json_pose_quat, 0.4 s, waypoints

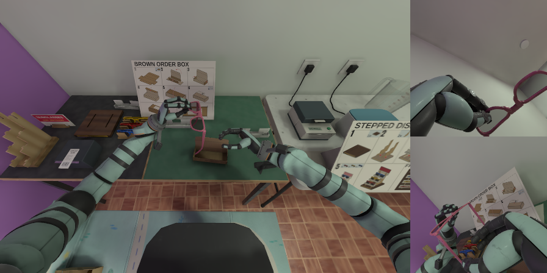R 411 -61 960, -17 98 -6, 99 17 0, 23, tips 13 21 104, 18 57 105, 3 57 105. L 508 57 1017, 19 -98 4, -11 -6 -99, 0, tips 14 -34 104, 18 -44 106, 4 -45 105. Base. Head 0 45. Camera 151 -2 1340, 59 0 -81, 0 -100 0
{"right": {"position": [0.411, -0.061, 0.960], "rotation": [0.524, -0.470, -0.557, -0.440], "gripper": 0.023, "thumb": [0.013, 0.021, 0.104], "index": [0.018, 0.057, 0.105], "middle": [0.003, 0.057, 0.105]}, "left": {"position": [0.508, 0.057, 1.017], "rotation": [0.027, -0.105, 0.685, -0.721], "gripper": 0.000, "thumb": [0.014, -0.034, 0.104], "index": [0.018, -0.044, 0.106], "middle": [0.004, -0.045, 0.105]}, "base": [0.000, 0.000, 0.000], "head": [0.001, 0.786]}

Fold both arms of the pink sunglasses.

{"right": {"position": [0.395, -0.023, 0.964], "rotation": [0.531, -0.468, -0.554, -0.438], "gripper": 0.014, "thumb": [0.013, 0.026, 0.104], "index": [0.018, 0.052, 0.105], "middle": [0.003, 0.052, 0.105]}, "left": {"position": [0.515, 0.057, 1.018], "gripper": 0.001, "thumb": [0.019, -0.060, 0.091], "index": [0.016, -0.024, 0.095], "middle": [0.004, -0.036, 0.101]}}
